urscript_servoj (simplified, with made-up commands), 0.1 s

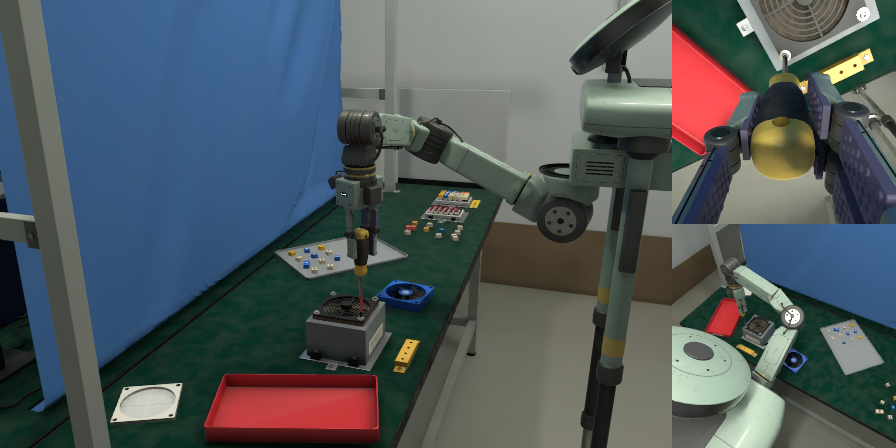R joints 10 114 -78 89 -65 101 114, 619 325 267, 0 0 -100, -49 -87 0, 30. Torso joints 605. Base. Camera 257 1463 712, 32 -89 -31, -94 -33 -2
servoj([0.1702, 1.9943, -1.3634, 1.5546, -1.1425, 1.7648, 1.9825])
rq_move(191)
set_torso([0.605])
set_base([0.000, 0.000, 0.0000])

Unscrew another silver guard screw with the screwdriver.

servoj([0.1565, 1.9447, -1.3195, 1.5581, -1.1885, 1.8072, 1.5269])
rq_move(210)
set_base([0.000, 0.000, -0.0001])
